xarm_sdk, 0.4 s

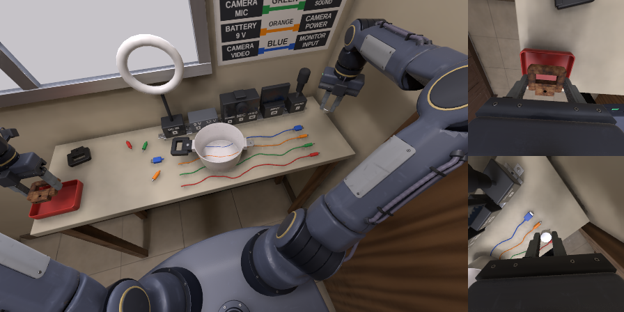R 410 -489 953, 0 0 -100, -66 -75 0, 23. L 451 424 880, -14 1 -99, -8 -100 0, 71. Camera 39 -24 1409, 52 -18 -83, -33 -94 0
right.set_servo_cartesian([409.9, -489.1, 953.3, -179.9, 0.1, -41.5])
right.set_gripper_position(179)
left.set_servo_cartesian([450.6, 424.3, 879.8, -179.9, 8.2, -4.6])
left.set_gripper_position(549)

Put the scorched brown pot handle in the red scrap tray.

right.set_servo_cartesian([410.0, -489.2, 953.3, -179.8, 0.2, -41.5])
right.set_gripper_position(1)
left.set_servo_cartesian([449.3, 424.2, 869.3, -179.9, 8.3, -4.1])
left.set_gripper_position(472)
